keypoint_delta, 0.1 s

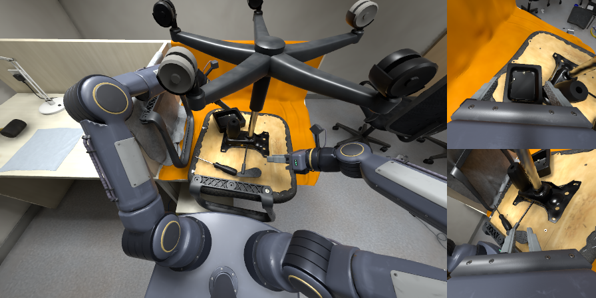R 178 456 284, -64 64 42, 76 44 48, 23. L -4 437 589, 61 76 23, 35 0 -94, 100. Base. Head 9 54. Camera 649, 0 81 58, 100 0 0

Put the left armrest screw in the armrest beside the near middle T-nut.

R501501503499500501499500501 L501502503499500501499501501 B493500499 E500500
